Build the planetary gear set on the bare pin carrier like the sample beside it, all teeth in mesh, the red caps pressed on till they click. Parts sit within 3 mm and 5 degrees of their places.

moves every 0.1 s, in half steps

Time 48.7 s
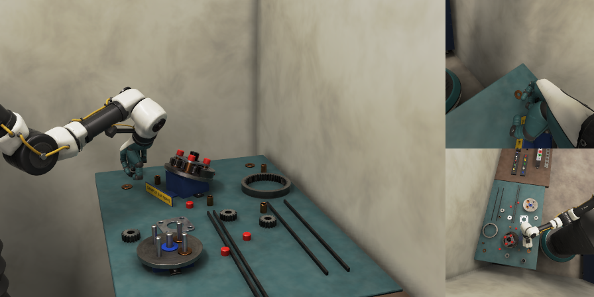C519 R432649614500600496446503584021t516522607i517572608m506543574r490540566l478539559e388603547

R464518567502500496500
R472520551
R480524535
R486520520503500499500
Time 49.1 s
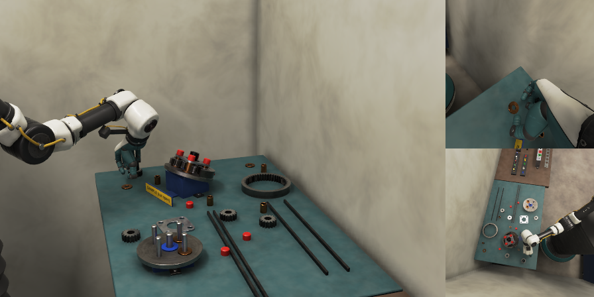C519 R427653625501600496446504584021t516522607i517572608m506543574r490540566l478539559e385600554

R494510508
hold
hold
hold
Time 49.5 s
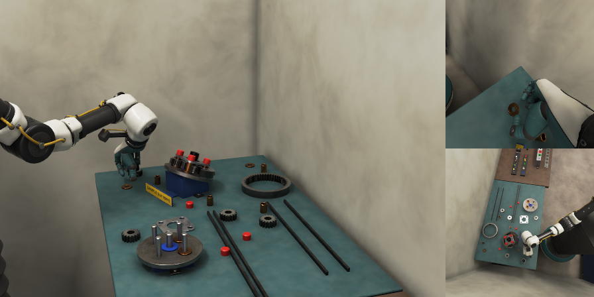C519 R427655626502600497446503584021t516522607i517572608m506543574r490540566l478539559e385600555

R494510499t500498500i500502500
R492524498
R492532498
R496528500
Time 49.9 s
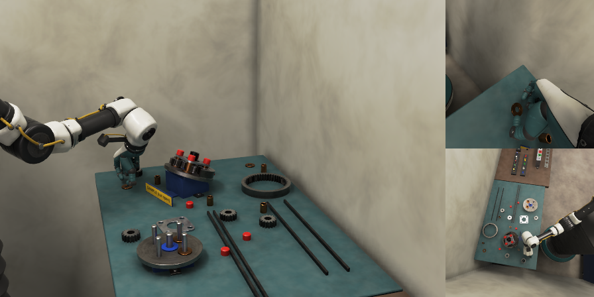C519 R426659626501600497446503584023t516520607i517574608m506543574r490540566l478539559e385600555

R497520501
R497514501
R498506499
hold
